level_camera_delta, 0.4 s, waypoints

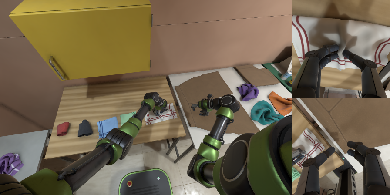R 348 744 415, -3 98 21, 91 11 -40, 30, tips 0 -24 145, 12 23 147, -12 23 147. L 102 859 465, 0 100 0, 97 0 26, 8, tips 0 11 141, 12 -14 144, -12 -13 144. Base. Head -9 54. Camera 1654, 0 82 58, 100 0 0

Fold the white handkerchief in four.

R500500500500500500501t500500501i500500500m500500500 L500503499500500500508t500504503i500498502m500497502 B500500500 E500500
